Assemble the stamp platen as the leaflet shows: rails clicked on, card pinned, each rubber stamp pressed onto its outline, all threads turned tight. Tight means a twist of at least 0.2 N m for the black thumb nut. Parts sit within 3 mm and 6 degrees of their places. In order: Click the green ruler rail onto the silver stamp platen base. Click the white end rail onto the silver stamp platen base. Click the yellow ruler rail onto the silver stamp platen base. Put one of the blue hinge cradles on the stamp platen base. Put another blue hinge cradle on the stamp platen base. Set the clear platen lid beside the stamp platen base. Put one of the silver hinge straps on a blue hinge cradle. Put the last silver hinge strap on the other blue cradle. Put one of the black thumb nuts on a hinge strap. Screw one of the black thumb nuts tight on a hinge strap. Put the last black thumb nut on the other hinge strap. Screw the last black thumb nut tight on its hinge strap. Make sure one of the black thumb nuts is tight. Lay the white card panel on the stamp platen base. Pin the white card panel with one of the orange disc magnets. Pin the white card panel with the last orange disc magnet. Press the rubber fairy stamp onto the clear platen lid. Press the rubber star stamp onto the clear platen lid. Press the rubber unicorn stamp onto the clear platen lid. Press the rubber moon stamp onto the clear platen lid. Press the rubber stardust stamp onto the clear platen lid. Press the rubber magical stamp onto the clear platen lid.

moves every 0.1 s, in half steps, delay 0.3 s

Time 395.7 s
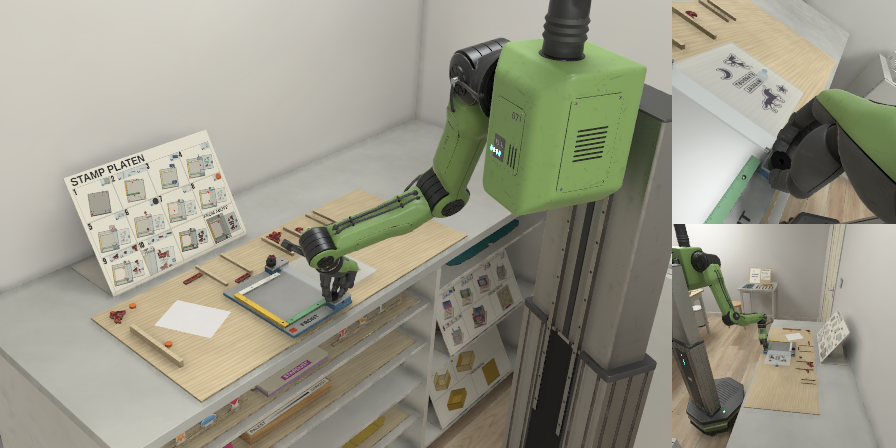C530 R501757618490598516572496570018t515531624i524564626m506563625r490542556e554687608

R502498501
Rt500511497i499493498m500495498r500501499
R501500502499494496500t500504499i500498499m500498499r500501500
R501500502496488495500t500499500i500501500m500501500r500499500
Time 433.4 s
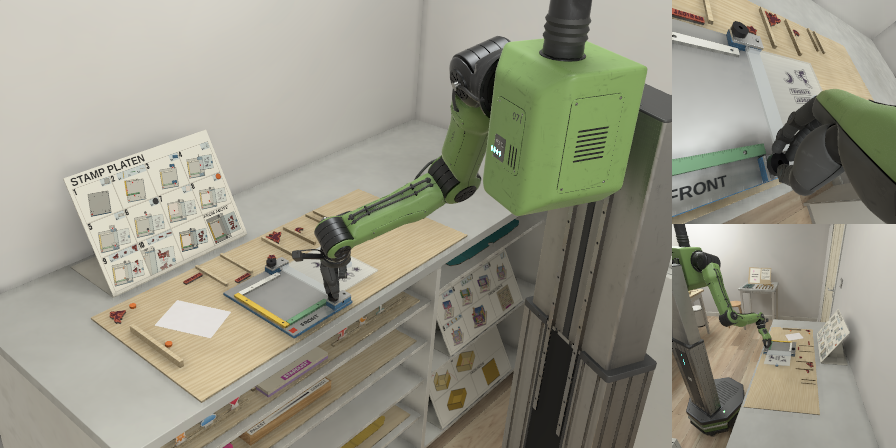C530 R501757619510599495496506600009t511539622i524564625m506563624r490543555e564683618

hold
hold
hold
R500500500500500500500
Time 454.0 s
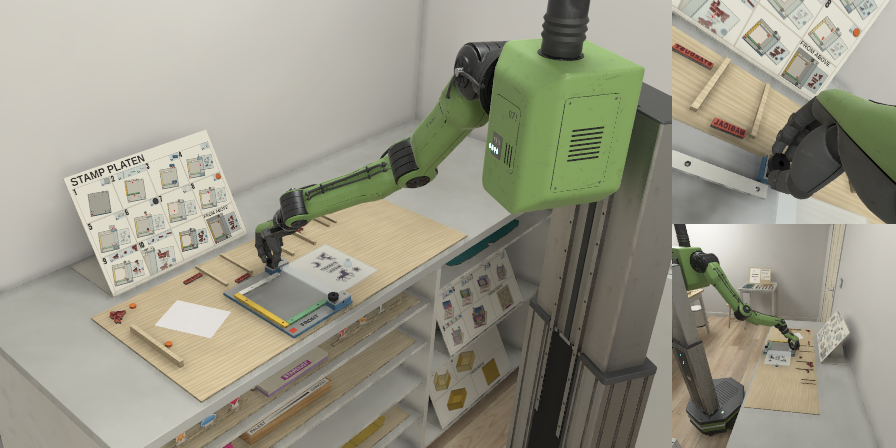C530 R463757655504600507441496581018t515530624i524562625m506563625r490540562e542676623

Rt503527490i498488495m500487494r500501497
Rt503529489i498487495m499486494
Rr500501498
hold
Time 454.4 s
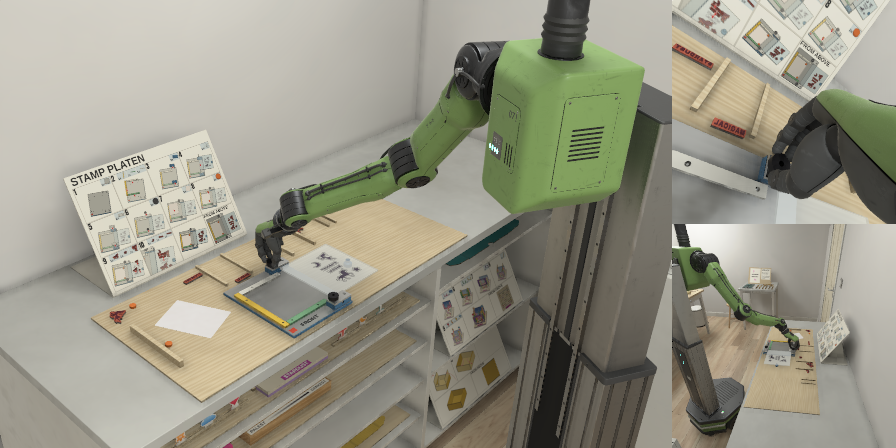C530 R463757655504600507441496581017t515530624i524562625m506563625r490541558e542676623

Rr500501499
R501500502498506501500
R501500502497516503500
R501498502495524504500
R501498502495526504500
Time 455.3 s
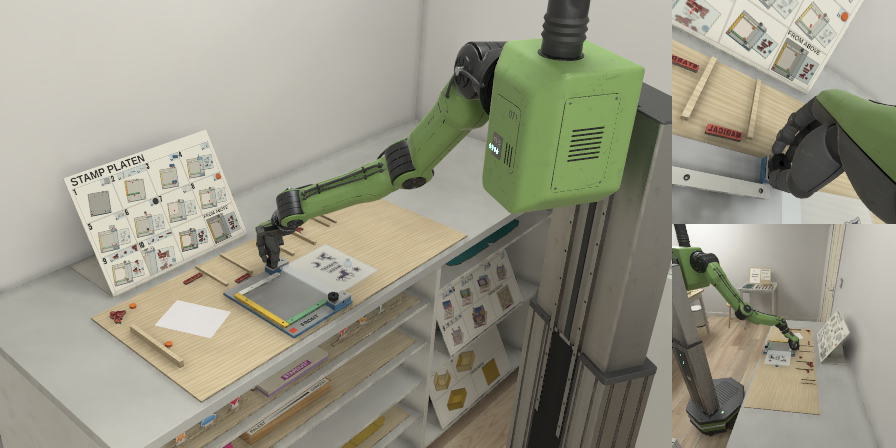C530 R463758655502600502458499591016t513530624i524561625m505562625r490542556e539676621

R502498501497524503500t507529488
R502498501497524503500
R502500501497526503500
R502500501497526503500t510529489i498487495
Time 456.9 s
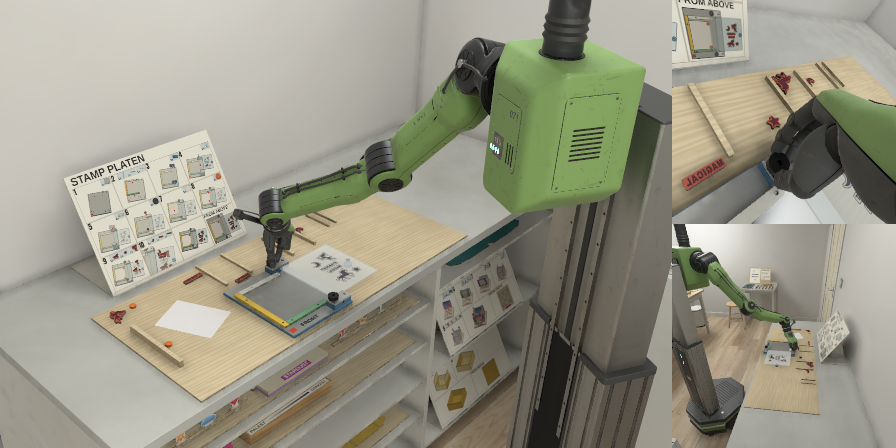C530 R464757655489599497521505598014t509532623i525562625m506561624r490543556e528675615

hold
R498500501500500500500
Rt519529487i496483493
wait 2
Rt515527489i496483494m499491496
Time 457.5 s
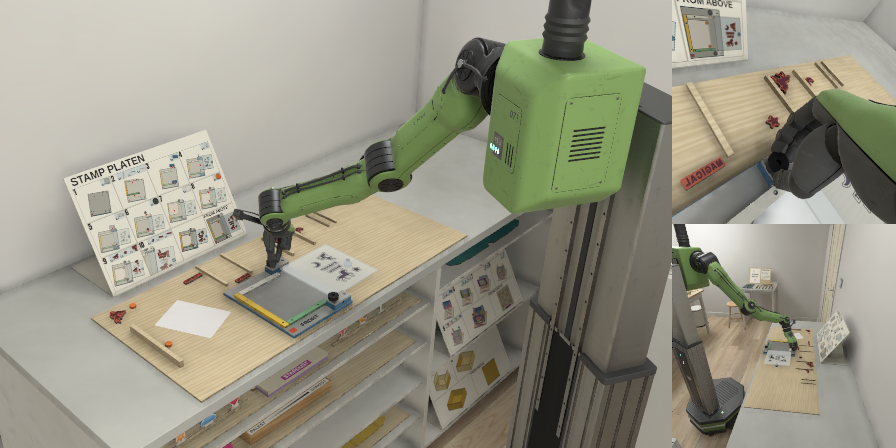C530 R464758655490599497521505598015t511531624i525562625m507560624r490543556e528675615

Rt508512497i497492498m500496499
Rt500499500i499500500m500501500
Rt500498500i500501500m500502500
Rt501497500i501503500m500503500
Rt502497500i501504500m500504500
Rt503494500i500505500m500507500r500499503
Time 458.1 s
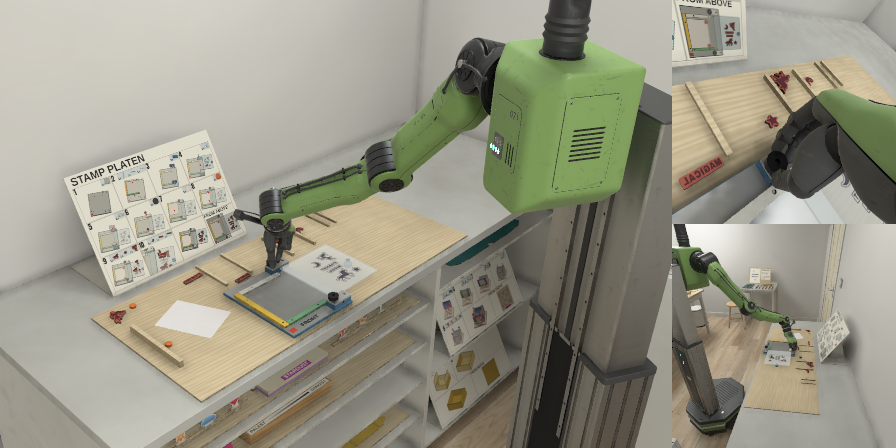C530 R464758655490599497521505598017t510530624i525564626m506561624r490543556e528675615

Rt503495500i499503500m500508501r500498506
Rt502498500i498502500m500504501r500497507
Rr500498506
Rt501501500
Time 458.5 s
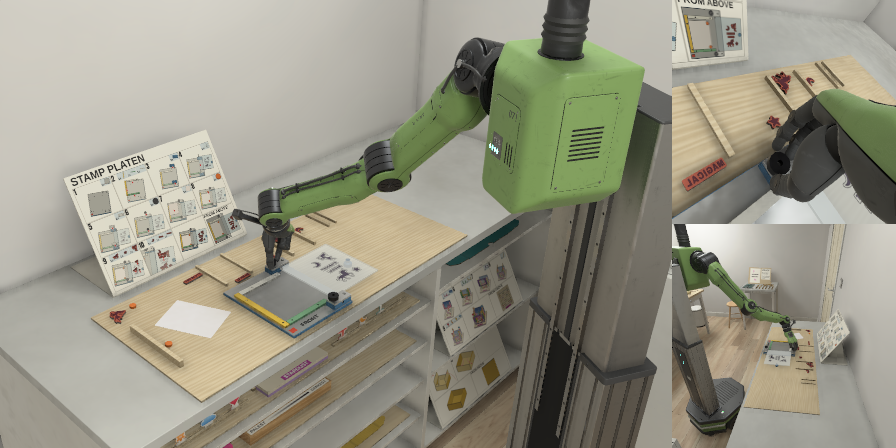C530 R463758655489599497521505598028t513524624i526569626m506567624r490542558e528675615

R499496498r500500502
R496490499
R496478501502500499500r500500501
R498468499504500499500
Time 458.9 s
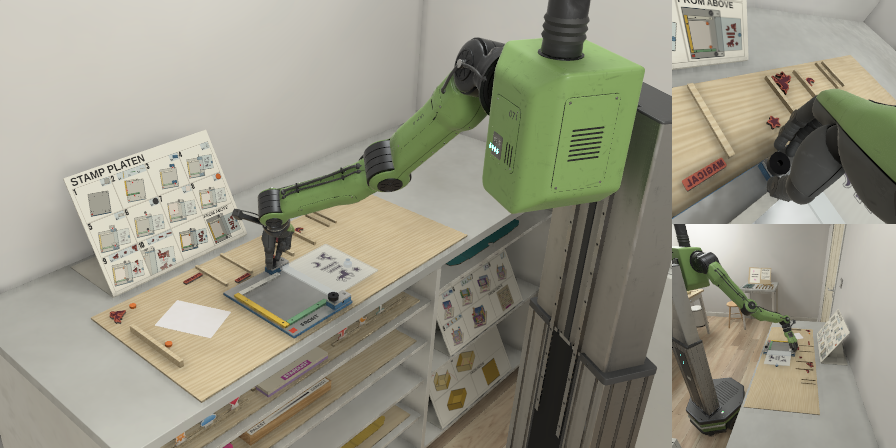C530 R463758655489599497521505598031t514524624i524570626m506570625r490540565e528675615

R501474498503500497500
hold
R500498500
hold
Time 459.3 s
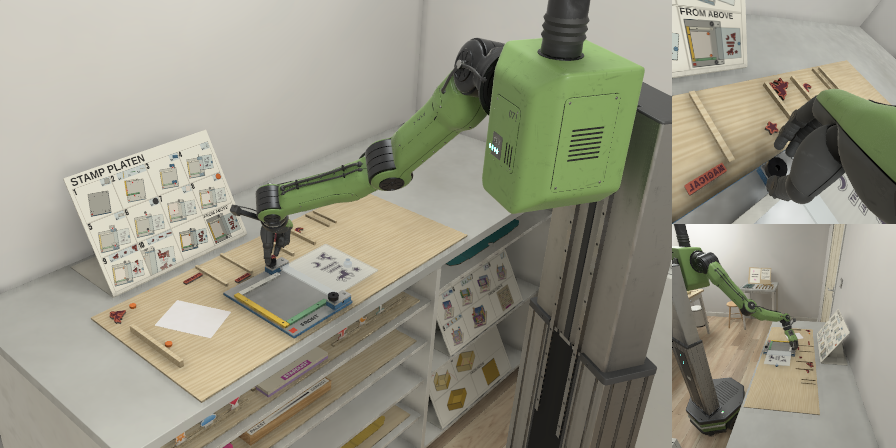C530 R463753655490600499521503598031t515524624i524570626m506570625r490540566e529675617

hold
R500500500500482494500
R498502501502456485500
R498506501504440484500
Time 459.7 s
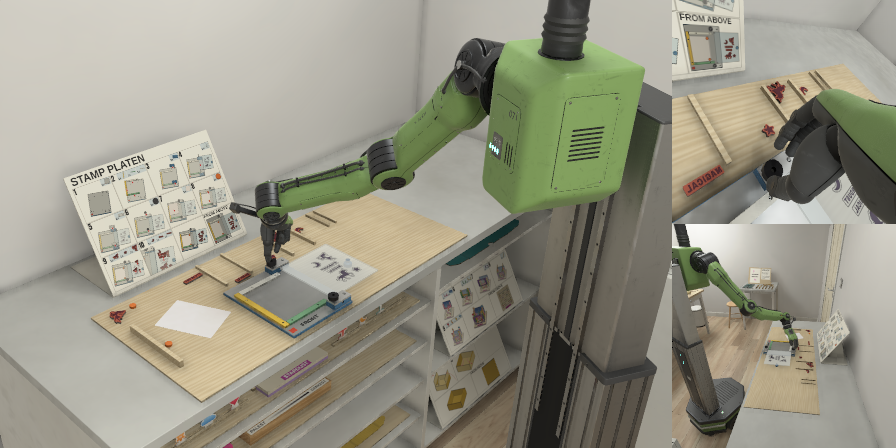C530 R463752655491600500521502598031t515524624i524570626m506570625r490540566e529675617

R499506498506436490500
R501506498508436492500
R499506498509436493500
R499508496510436493500
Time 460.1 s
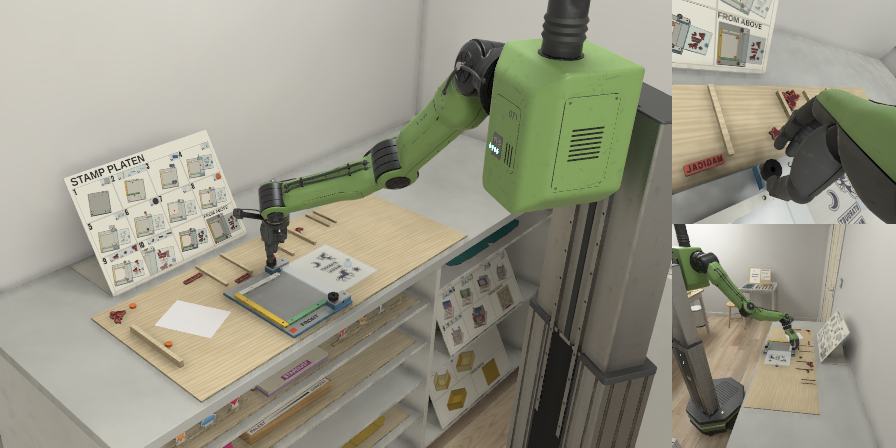C530 R463753655500600500488500599031t515524624i524570626m506570625r490540566e535675620

R499508496512438492500
R499512498507458496500
R500520500500482500500
R501518498
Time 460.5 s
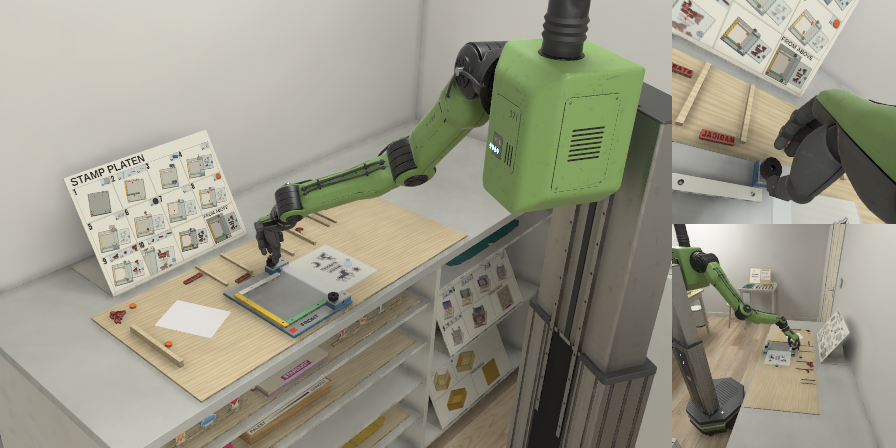C530 R463754655505600509443495582031t515524624i524570626m506570625r490540566e543676625

R499508498
hold
hold
R502498499498504501500i500498500m500498500
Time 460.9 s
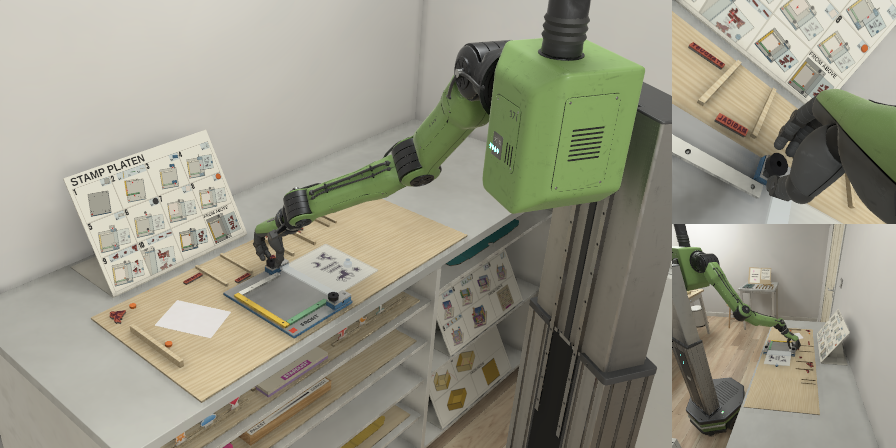C530 R463757655504599511432495573031t515524624i524570626m506570625r490540566e543676624

R500498500498508501500t500504501i500494500m500495500
R500500500m500495500
Rt500504500i500494500m500495500
Rt500506500i500494500m500495500
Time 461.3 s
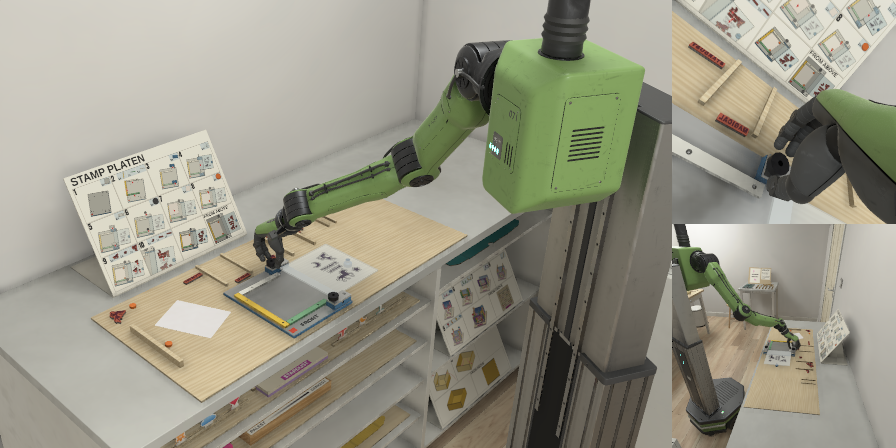C530 R463757655504599510434495575028t515525624i524567626m506568625r490540566e543676624

Ri500499500m500495500
Rt501511497i499494498m500496498r500500499
Rt502521492i498489495m499491495r500500497
Rt503522492i498488496m499490495
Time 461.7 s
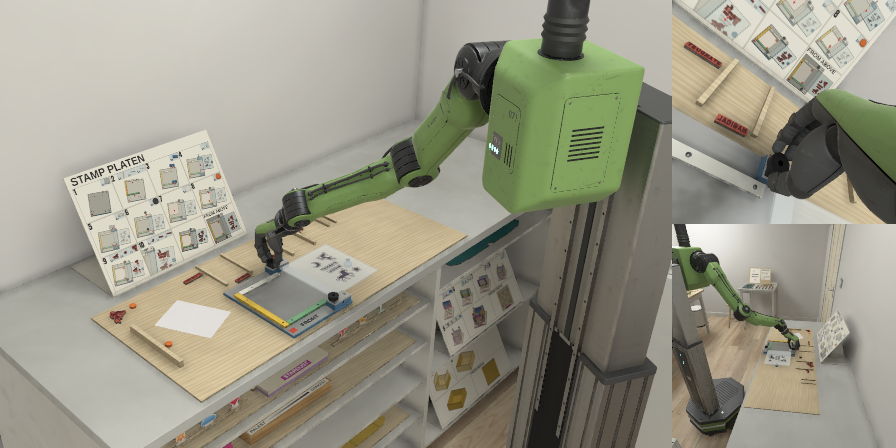C530 R463757655504599510435495575020t515528625i524563626m506563626r490540566e543676624

Rt503520493i498489496r500500497
Ri498490497m500491496r500500497
Rt503522492i498488496m500490495
Rt504525491i497487496m500488495r500500497
Rt504528489i497485495m500487494
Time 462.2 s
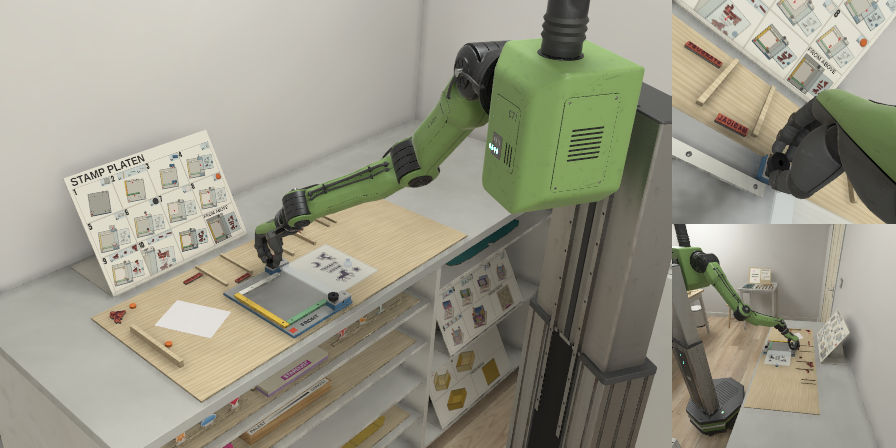C530 R463758655504599510434495575017t514530624i524562625m506563625r490540562e543676623

Rr500501497
Rm499487494
R500498500500502500500
R500498500498512501500r500501499
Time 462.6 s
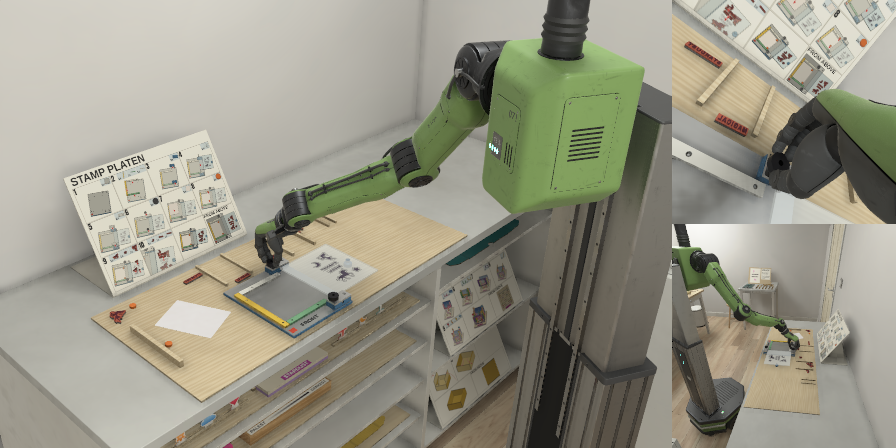C530 R463758655504599510434495575017t514530624i524562625m507563625r490540558e543676624

R501498502495520504500
R501498502495524504500
R501498502495526504500t506528489r500501499
R501498502495526504500
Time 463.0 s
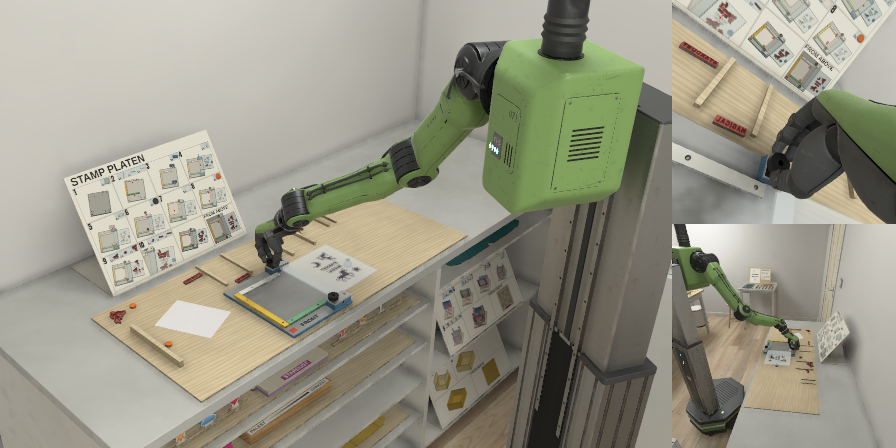C530 R463758655504600507440496580017t513530624i524562625m506563625r490542557e542676623

R501498502495526504500
R500498500495524504500t509528489
R500498500497524503500
R500498500497524503500
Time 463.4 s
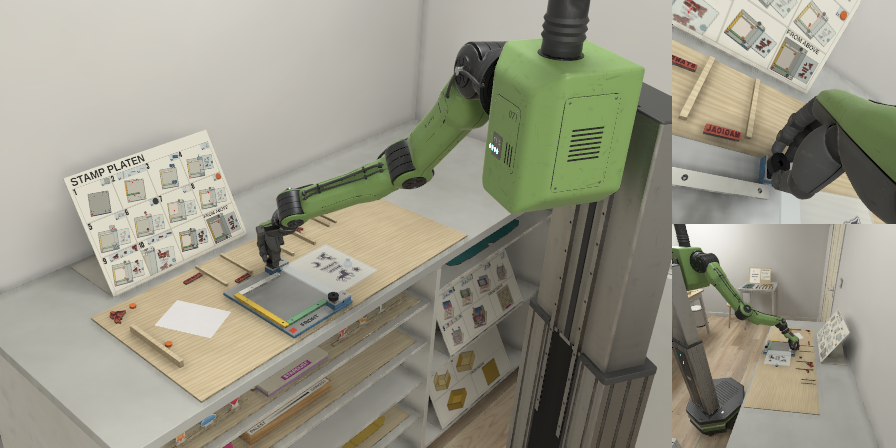C530 R463758655502600503457498590016t511530624i524562625m506561624r490543556e539676621

R500498500497526503500
R500498500497526503500t511528488i497485494m500489495
R500498500497526503500
R500498500497526503500
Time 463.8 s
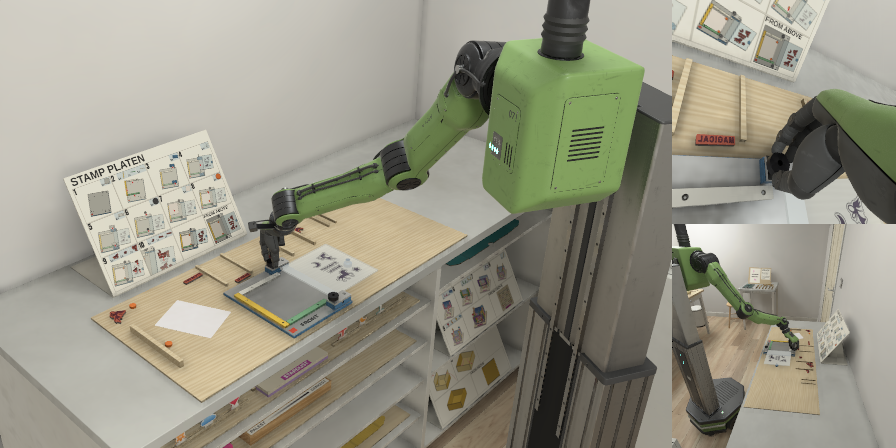C530 R463757655499600499474500597016t511530624i524561625m506562624r490543556e536676619

R501500502497526503500
R502500501497524503500t511528489m499487494
R502500501497524505500
R502500501497526505500t513528489i497487495m499486494
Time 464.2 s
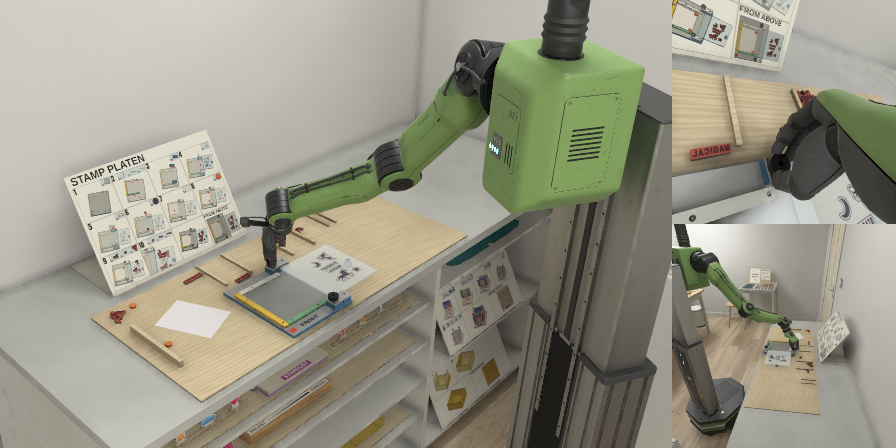C530 R463757655497600497492503600016t511531623i524560625m507563625r490543556e532676617

R504502501497524505500
R506508498499516502500t504522491i498490497m499486495
hold
hold
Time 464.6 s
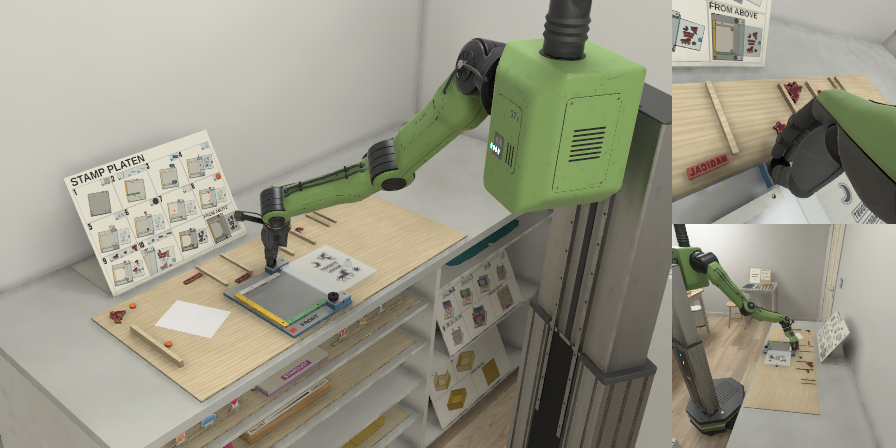C530 R462756655492600497510504599008t513536622i523556624m507562624r490543556e529675616

hold
hold
R500500500500500500500
hold
hold
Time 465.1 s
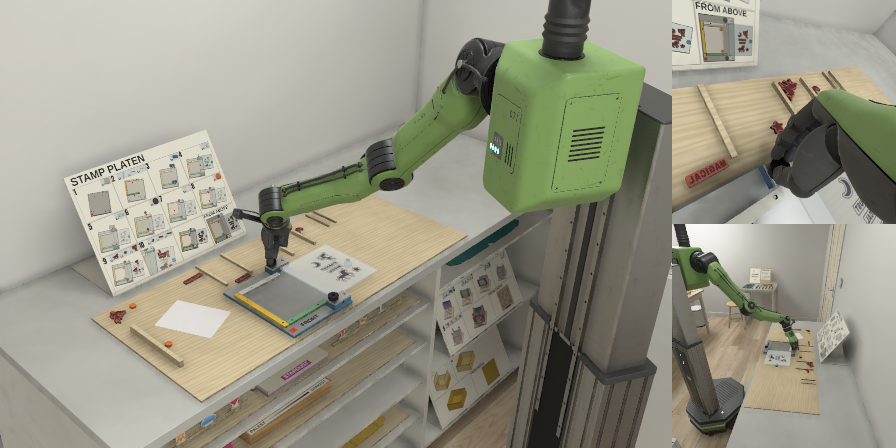C530 R462756656491600497513504599008t512535622i523555624m507562625r490543556e528675616

hold
Rt506524490i498492496
Rt505519493i499495498m499490496r500500501
Rt504506498i500504500m499499498r500499505
Rt503492501i501513501m499507500
Rt503489502i501515502m500508501r500497507
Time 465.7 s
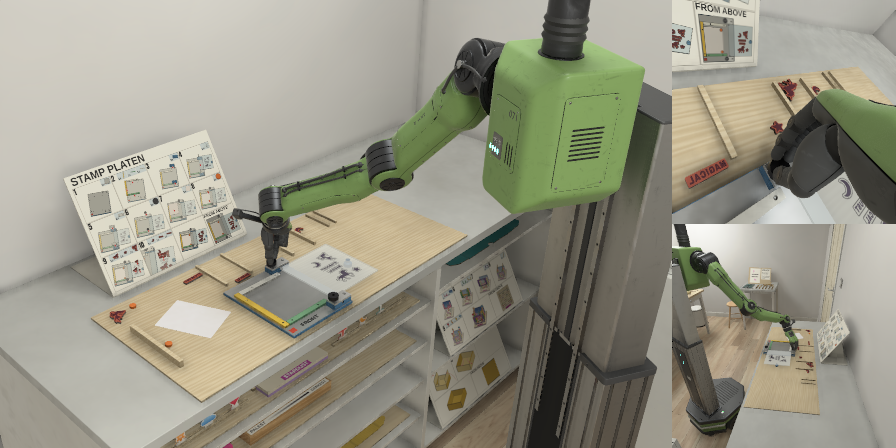C530 R462756656491600497513504599008t512535623i523555624m507561625r490543556e529675616

R498502501t503487502i501513501m500508501r500499506
Rt502488502i500505501m500503501
Rt500496500i500501500
Rt499501500i500499500r500500501
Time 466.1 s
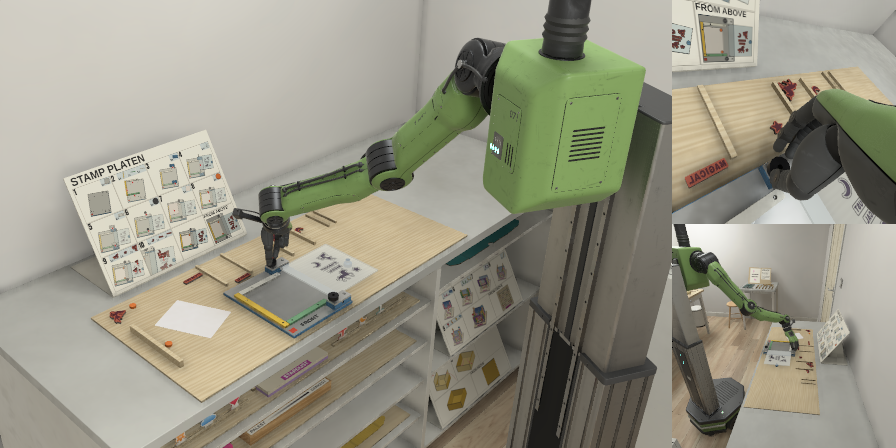C530 R462756656491600497513504599028t515526624i524569625m506569625r490540564e529675616

R504498499
R505496496501500498500
R503486497503500495500
R499472498505500495500
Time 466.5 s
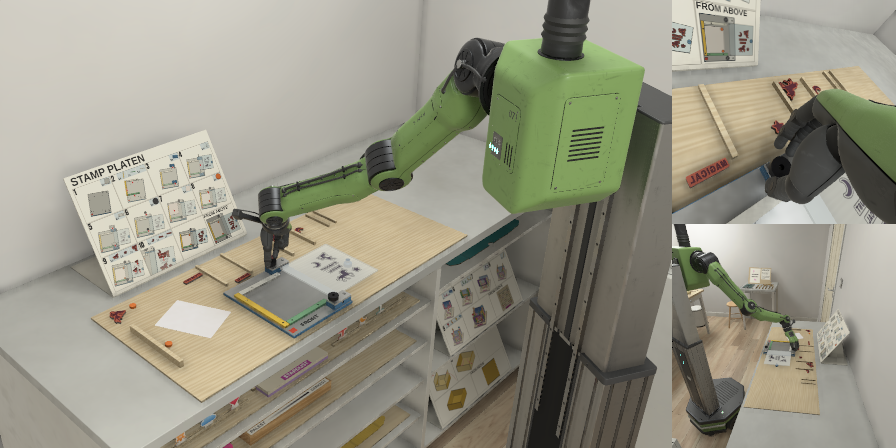C530 R462756656491600497513504599032t515523624i524570625m506570626r490540566e529675616

R500474500
hold
hold
hold
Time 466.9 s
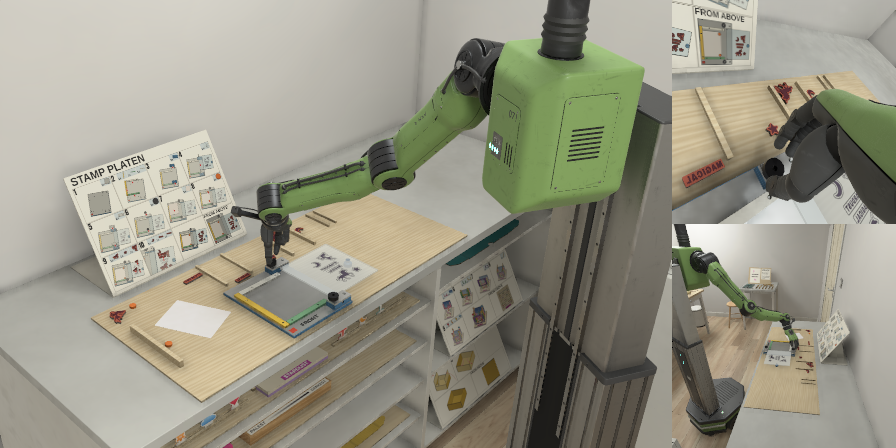C530 R463752655494600499513501599031t515524624i524570625m506570626r490540566e530675617

R498502501500476494500t500501500i500499500
R498506499503450489500
R499508498505442488500
R499510498506442492500
